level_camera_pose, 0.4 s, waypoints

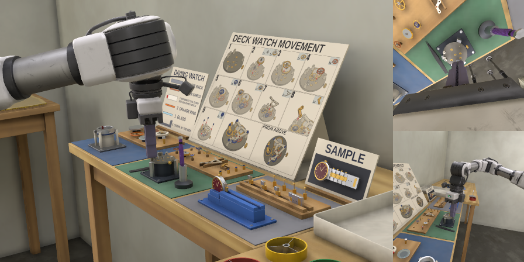R -116 381 1339, 0 100 1, 18 1 -98, 3. Base. Camera 1281, -1 25 97, 100 5 0
R471595585500600501518501402003 B500500500

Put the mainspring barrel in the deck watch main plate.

R471594585500600501518501402018
